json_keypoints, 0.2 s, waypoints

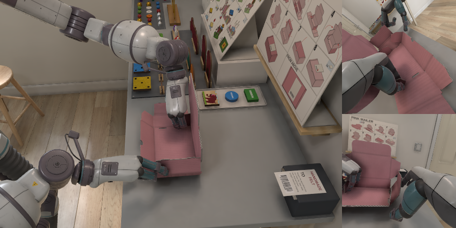R 508 -138 67, 51 34 -79, 85 -31 42, 58, tips 22 4 153, 21 111 155, 9 55 93. L 618 95 23, 16 8 -98, 0 100 8, 0, tips 23 -43 154, 26 -60 153, 9 -55 79. Base. Camera 554 -675 775, 3 74 -67, 100 -7 -2
{"right": {"points": [446.0, -179.8, 161.1, 474.4, -126.2, 50.4, 541.1, -150.6, 83.3], "thumb": [21.5, 4.2, 153.4], "index": [21.0, 111.1, 154.5], "middle": [8.9, 54.6, 93.4]}, "left": {"points": [598.9, 85.7, 141.1, 617.8, 105.1, 23.8, 617.8, 85.2, 22.2], "thumb": [23.1, -42.5, 154.2], "index": [25.9, -60.1, 152.9], "middle": [8.6, -55.5, 78.7]}, "base": [0.0, 0.0, 0.000]}

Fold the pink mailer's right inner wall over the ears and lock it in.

{"right": {"points": [473.9, -105.8, 176.6, 511.0, -83.0, 58.2, 569.8, -118.1, 95.5], "thumb": [21.6, 4.3, 153.4], "index": [21.5, 109.9, 154.9], "middle": [8.9, 54.6, 93.5]}, "left": {"points": [597.9, 88.6, 117.3, 616.1, 109.3, 0.0, 616.1, 88.5, -1.8], "thumb": [23.8, -58.9, 149.6], "index": [26.7, -55.1, 150.8], "middle": [8.6, -55.6, 78.6]}, "base": [0.2, 0.1, 0.000]}
